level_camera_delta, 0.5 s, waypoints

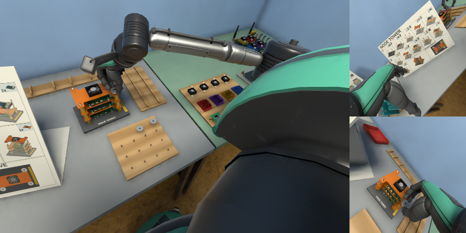R -152 358 385, 0 100 2, -78 -1 62, 19, tips 14 30 124, 23 65 125, 6 64 126, -10 43 56, -22 42 51. L -495 270 -116, 0 100 0, 29 0 -96, 96, tips 15 12 123, 21 -106 124, 4 -106 125, -13 -107 122, -28 -104 102. Base. Head -46 46. Camera 484, 7 78 62, 100 -9 0

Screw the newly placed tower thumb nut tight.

R501498502498383500507t500496500i500502500m500504499r500497508l501497506 L500500500 B500500500
